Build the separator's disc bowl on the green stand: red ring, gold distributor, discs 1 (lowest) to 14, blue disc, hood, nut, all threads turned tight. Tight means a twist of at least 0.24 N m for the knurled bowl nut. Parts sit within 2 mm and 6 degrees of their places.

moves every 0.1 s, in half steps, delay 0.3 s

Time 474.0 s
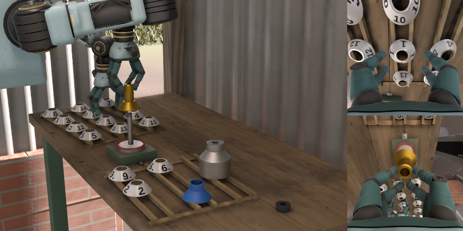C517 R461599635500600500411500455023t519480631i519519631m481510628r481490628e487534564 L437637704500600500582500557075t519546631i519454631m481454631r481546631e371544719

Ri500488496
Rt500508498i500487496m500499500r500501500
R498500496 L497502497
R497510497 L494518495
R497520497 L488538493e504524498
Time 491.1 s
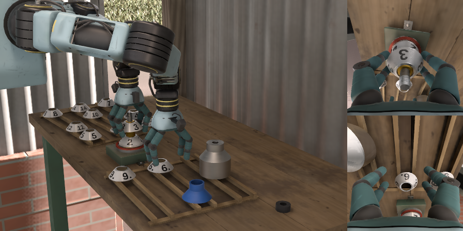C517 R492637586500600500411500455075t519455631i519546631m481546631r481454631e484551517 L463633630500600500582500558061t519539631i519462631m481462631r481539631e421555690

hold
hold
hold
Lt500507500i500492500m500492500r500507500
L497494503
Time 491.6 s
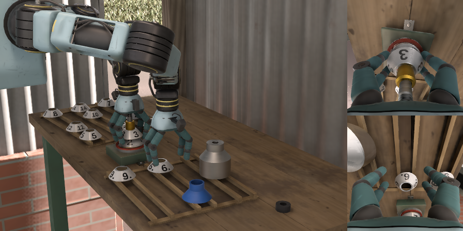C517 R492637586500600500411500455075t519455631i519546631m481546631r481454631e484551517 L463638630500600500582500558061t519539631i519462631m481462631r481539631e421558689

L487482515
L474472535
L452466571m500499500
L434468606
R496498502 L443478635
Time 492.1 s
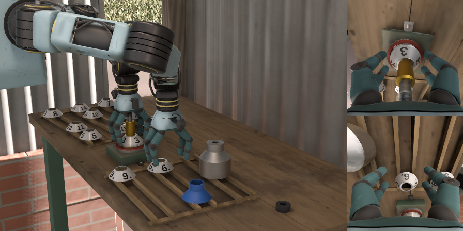C517 R492637586500600500411500455075t519455631i519546631m481546631r481454631e484551517 L462637631500600500582500558074t519545631i519455631m481455631r481545631e421557690

L464492651
L489502662
L503508666
L511512669e428488537
L514512669e442490527
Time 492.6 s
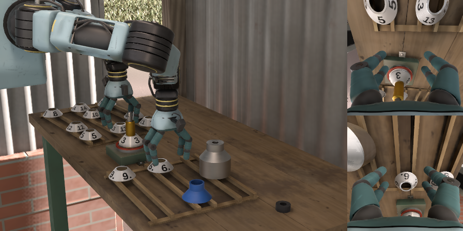C517 R492637586500600500411500455075t519455631i519546631m481546631r481454631e484551517 L453632655501600500582500558075t519546631i519454631m481454631r481545631e406552706

L514512669e449494521
L514512669e463500514
L514512669e475504508
L515512665e490506502
L512510639
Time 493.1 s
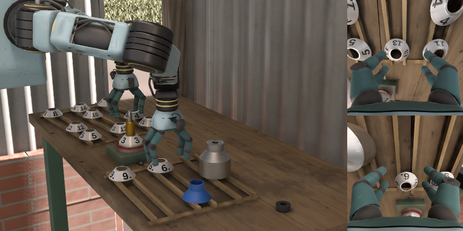C517 R492637586500600500411500455075t519455631i519546631m481546631r481454631e484551517 L455635689500600499582501558075t519546631i519454631m481454631r481545631e390550714

L509506609
L505504566
hold
hold
hold
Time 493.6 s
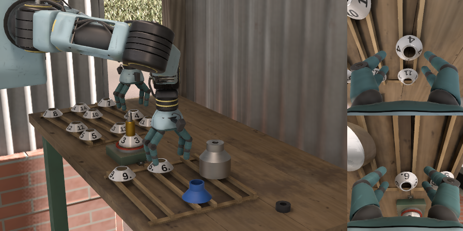C517 R492637586500600500411500455075t519455631i519546631m481546631r481454631e484551517 L458637718500600499582501558075t519546631i519454631m481454631r481545631e387551715

hold
L498498499
hold
hold
L498498496
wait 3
L500518497
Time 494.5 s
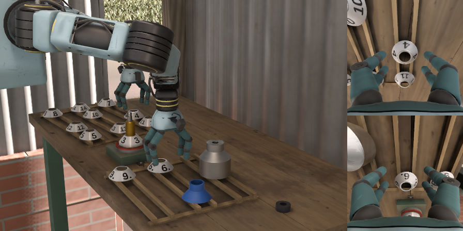C517 R492637586500600500411500455075t519455631i519546631m481546631r481454631e484551517 L458637720500600500582500558075t519546631i519454631m481454631r481545631e388551715

L500538497
L500558497
L497568497
L497560497
L497544497
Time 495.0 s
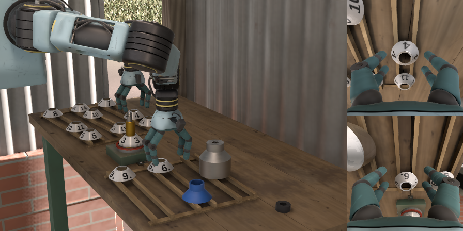C517 R492637586500600500411500455075t519455631i519546631m481546631r481454631e484551517 L458641720500600500582500558075t519546631i519454631m481454631r481545631e389553715

L498524499
hold
L498504499
hold
hold
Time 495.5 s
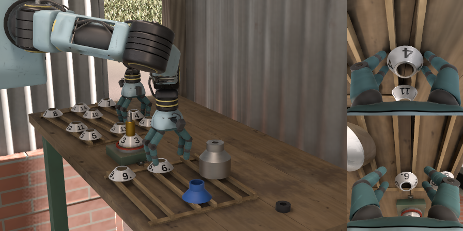C517 R492637586500600500411500455075t519455631i519546631m481546631r481454631e484551517 L458651720500600500582500558075t519546631i519454631m481454631r481545631e392558713

L498498499
Lt500495500i500505500m500505500r500495500
L497496500
Lt500495500i500505500m500505500
L497496500t500499500i500501500m500501500r500499500
Lt500496500i500507500m500507500r500493500
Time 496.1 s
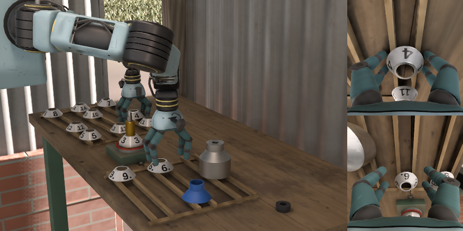C517 R492637586500600500411500455075t519455631i519546631m481546631r481454631e484551517 L458651720500600500582500558071t519543631i519456631m481456631r481544631e392558712

Lt500498500i500503500m500503500r500497500
L497484497t500496500i500505500m500505500r500495500
L498458493t500500499i500499500m500499500r500501500
L500428469t500501500m500499500
L500406430t500501500i500499500
L503402389
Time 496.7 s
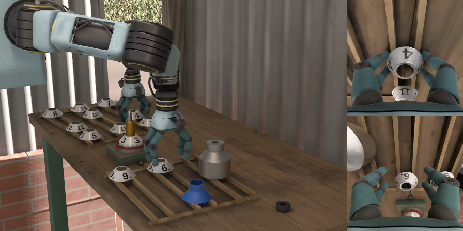C517 R492637586500600500411500455075t519455631i519546631m481546631r481454631e484551517 L458650720500600500582500558060t519538631i519462631m481462631r481538631e391558713

L505412356499502502500e510460500
L504424338e526466493
L505430328e543468486
L504434325
L504434325
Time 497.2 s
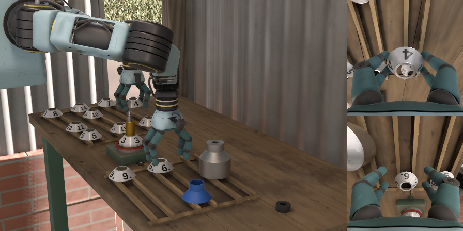C517 R492637586500600500411500455075t519455631i519546631m481546631r481454631e484551517 L459634705501600500582499558062t519539631i519461631m481461631r481539631e388550715

L504436325
L503436324
L504440322
L503452321
L502468334e591488417
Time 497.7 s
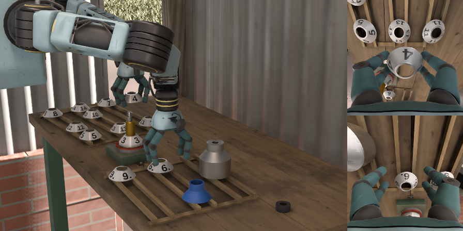C517 R492637586500600500411500455075t519455631i519546631m481546631r481454631e484551517 L461620671500600500582500557062t519539631i519461631m481461631r481539631e399545711

Re502498504 L501486361
L499498401
L497502443
hold
hold
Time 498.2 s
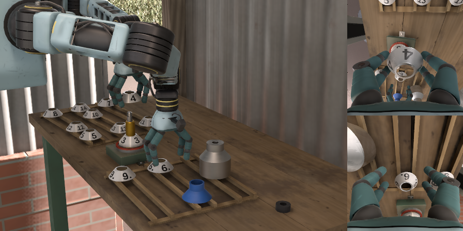C517 R492637586500600500411500455075t519455631i519546631m481546631r481454631e484551517 L463612637500600501582500557062t519539631i519461631m481461631r481539631e417541697

hold
hold
hold
hold
hold
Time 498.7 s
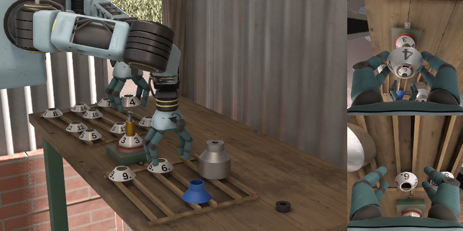C517 R492637586500600500411500455075t519455631i519546631m481546631r481454631e484551517 L463612630500600500582500557062t519539631i519461631m481461631r481539631e421541692

L497500503
hold
hold
hold
L496522502
L496546502
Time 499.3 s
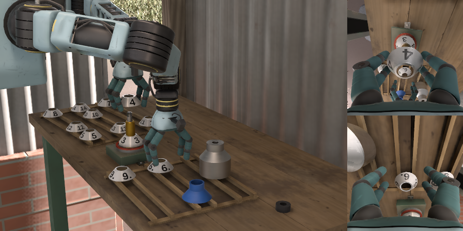C517 R492637586500600500411500455075t519455631i519546631m481546631r481454631e484551517 L463612630500600500582500557062t519539631i519461631m481461631r481539631e421541692

L497572503
L499586502
L497584500
L497574500
L497562500
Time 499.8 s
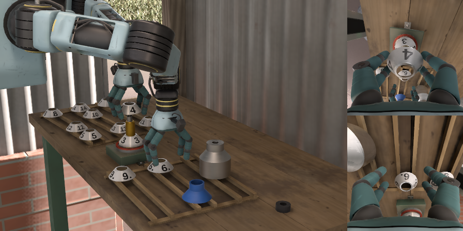C517 R492637586500600500411500455075t519455631i519546631m481546631r481454631e484551517 L463620630500600500582501557062t519539631i519461631m481461631r481539631e421544692

L497552500
L496544502
L496534502
L496522502
L497510500
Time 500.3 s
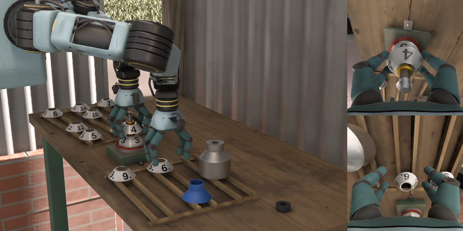C517 R492637586500600500411500455075t519455631i519546631m481546631r481454631e484551517 L463634630500600500582500557062t519539631i519461631m481461631r481539631e422552690

hold
hold
hold
Lt500507500i500493500m500493500r500507500
L496496502
L487484515m500494500
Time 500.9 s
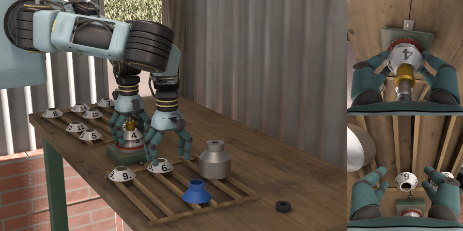C517 R492637586500600500411500455075t519455631i519546631m481546631r481454631e484551517 L463638630500600500582500557062t519539631i519461631m481461631r481539631e423554689

L474472535
L450466570
L426468600
L402484613
L386500613
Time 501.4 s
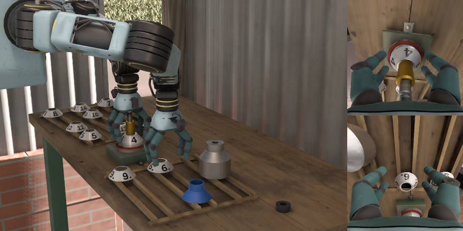C517 R492637586500600500411500455075t519455631i519546631m481546631r481454631e484551517 L461636632500600500582500557075t519546631i519455631m481455631r481545631e421553691

L374516606
L372522599
L389522582e380492551
L412518562e402494534
L444512537
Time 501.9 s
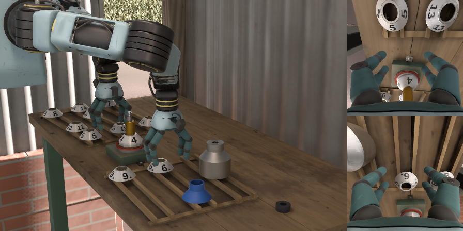C517 R492637586500600500411500455075t519455631i519546631m481546631r481454631e484551517 L443634653501600499582500557075t519546631i519454631m481454631r481545631e400549710

hold
hold
L496500502
hold
hold
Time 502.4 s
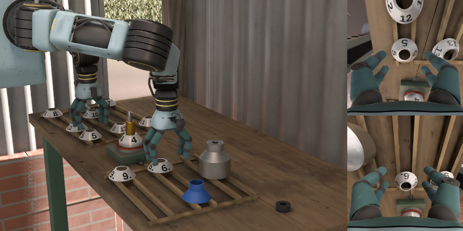C517 R492637586500600500411500455075t519455631i519546631m481546631r481454631e484550517 L427637665500600499582500557075t519546631i519454631m481454631r481545631e382548717

hold
L497520500
L497540500
L497560500
L497568500
L497560497
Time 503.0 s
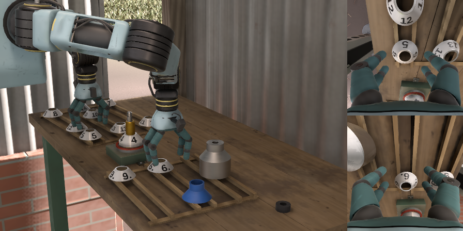C517 R492637586500600500411500455075t519455631i519546631m481546631r481454631e484550517 L427638665500600500582500557075t519546631i519454631m481454631r481545631e382548717

L497544497
L497526497
L497512500
hold
hold
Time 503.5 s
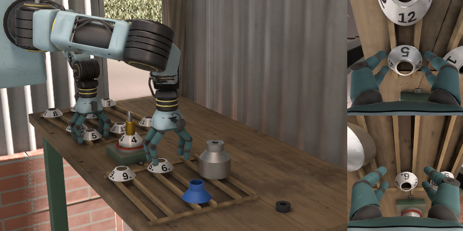C517 R492637586500600500411500455075t519455631i519546631m481546631r481454631e484550517 L427650665499600500582501557075t519546631i519454631m481454631r481546631e385554715

hold
hold
hold
hold
L500498497
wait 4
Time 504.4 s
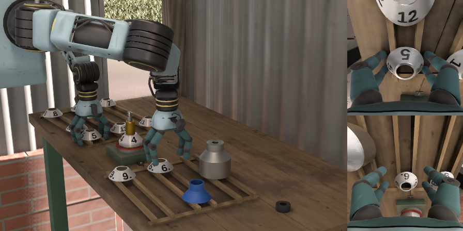C517 R492637586500600500411500455075t519455631i519546631m481546631r481454631e484550517 L426651665500600500582500557075t519546631i519454631m481454631r481546631e385555715

Lt500495500i500505500m500504500r500496500
L497498500
Lt500495500i500505500m500504500r500496500
Lt500496500i500504500m500505500r500495500
Lt500496500i500505500m500505500r500495500
L498494499t500499500i500502500m500503500r500497500
L501474496t500496500i500506500m500505500r500495500e504484501
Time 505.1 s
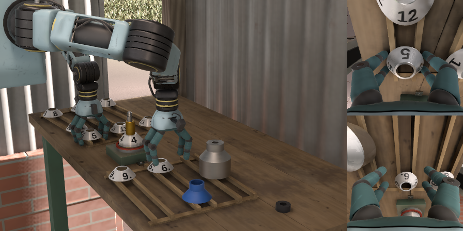C517 R492637586500600500411500455075t519455631i519546631m481546631r481454631e484550517 L427651665500600500582500557066t519541631i519458631m481458631r481542631e385555715

L509448489m500505500r500495500
L531420469m500504500r500496500
L554398446i500502500m500502500r500498500
L573386428t500498500m500501500r500500499
L583382415500500500500t500499500i500501500e594454461
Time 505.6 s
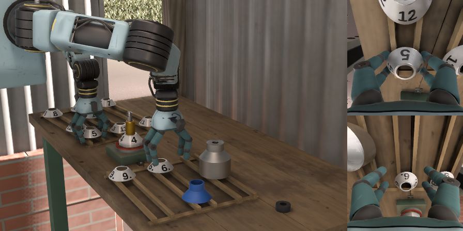C517 R492637586500600500411500455075t519455631i519546631m481546631r481454631e484551517 L427648665500600500582500557058t519537631i519463631m481463631r481537631e385553715

L587380411m500500499
L589384408
L594402401i500501500r500500501
L598426397
L588460406m500500501
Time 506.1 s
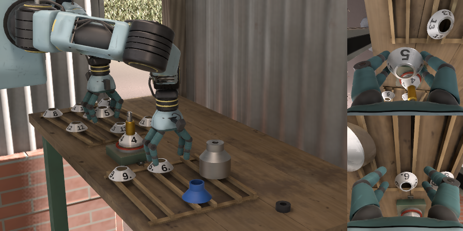C517 R492637586500600500411500455075t519455631i519546631m481546631r481454631e484551517 L441626652500600500582500558059t519537631i519462631m481462631r481537631e400545710

L572484425
L544498453i500500499
L522502477
hold
Lt500499500
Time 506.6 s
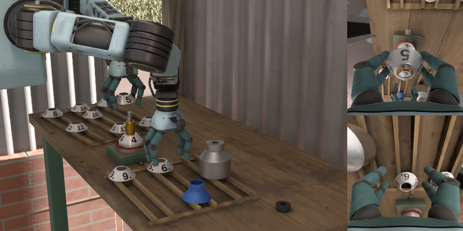C517 R492637586500600500411500455075t519455631i519546631m481546631r481454631e484551517 L460612633499600500582500557059t519537631i519462631m481461631r481538632e419541695

Li500501501
L497500500
hold
Li500501500r500501500
hold
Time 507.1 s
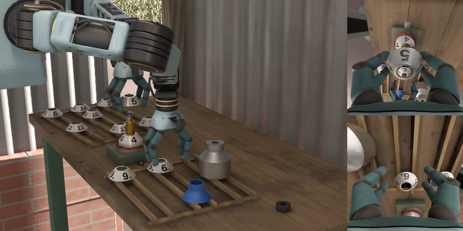C517 R492637586500600500411500455075t519455631i519546631m481546631r481454631e484551517 L463612630500600500582500557060t519537631i519461631m481461632r481538632e421541692

L496500502
L495500503
hold
hold
hold
L497520503
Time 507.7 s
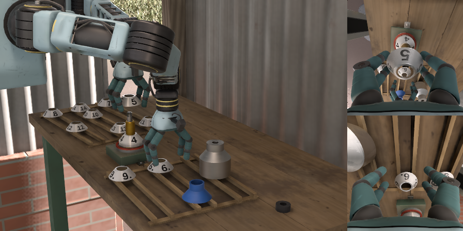C517 R492637586500600500411500455075t519455631i519546631m481546631r481454631e484551517 L463612630500600500582500557059t519537631i519461631m481461632r481538632e421541692

L497546503
L497572503
L497586503
L496584502
L497576500e506530489
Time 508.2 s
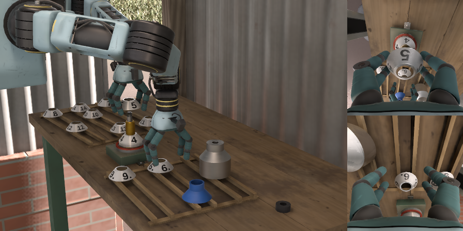C517 R492637586500600500411500455075t519455631i519546631m481546631r481454631e484551517 L463617630500600500582500557059t519537631i519461631m481461632r481538632e421543692

L497562500e506528487
L497552500e506526487
L497542500e503524490
L496536502e502518494
L497522500
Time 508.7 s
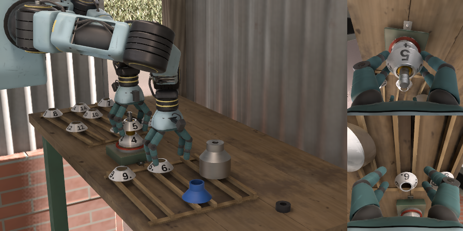C517 R492637586500600500411500455075t519455631i519546631m481546631r481454631e484551517 L463632631500600500582500557059t519537631i519461631m481461632r481539632e422550690

hold
hold
hold
hold
Lt500499500
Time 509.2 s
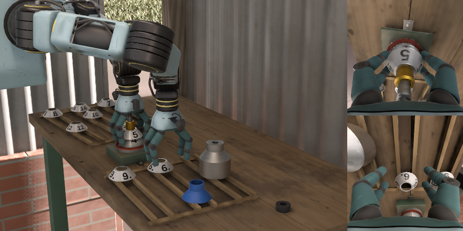C517 R492637586500600500411500455075t519455631i519546631m481546631r481454631e484551517 L463638631500600500582500557059t519537631i519461631m481461632r481539632e423553689

R495498503 L496494505t500501500i500501500m500501500
R485498519 L486484517t500502500i500498500m500498500r500502500
R474498538 L471472538t500505500i500495500m500495500r500505500
R467498553 L449466575t500508500i500493500m500492500r500507500
R463498558 L430466611i500494500m500493500
R472498544 L428476638m500495500r500503500
L435488654m500499500
L447498661m500501500e378476579
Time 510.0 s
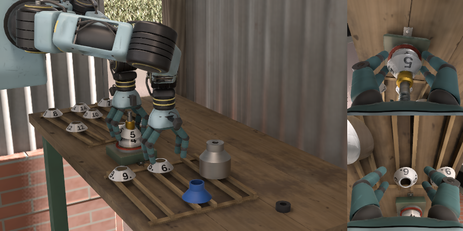C517 R489637591500600500411500455075t519455631i519546631m481546631r481454631e485551521 L460635635501600500582500557068t519542631i519458631m481455632r481543632e419551694

L458504665
L462506668
R498500499 L464508670
L464508673
L463508671
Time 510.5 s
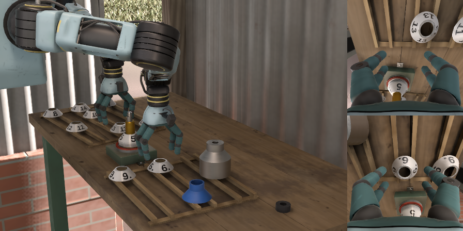C517 R486637596500600500411500455075t519455631i519546631m481546631r481454631e487552526 L448632666501600499582500557075t519546631i519454631m481453632r481546632e396546712

L463508671e423500512
L463508671e440496507
L464506670
L464506670
L464506670
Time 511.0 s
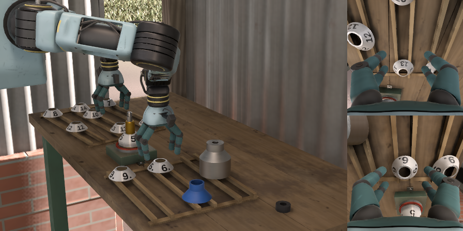C517 R486637596500600500411500455075t519455631i519546631m481546631r481454631e487552526 L441634700500600499582501557075t519546631i519454631m481453632r481546632e374545718

L463506671
L464506670
L465506665
L471506639
L478504609
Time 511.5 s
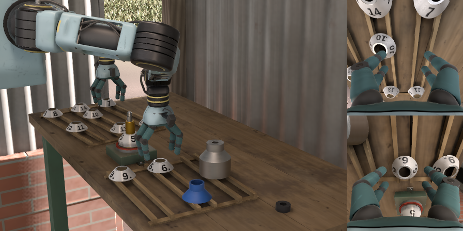C517 R486637596500600500411500455075t519455631i519546631m481546631r481454631e487552525 L434636734500600498582501557075t519546631i519454631m481453632r481546632e367546719

L487500567
hold
hold
L499498502503500500500
hold
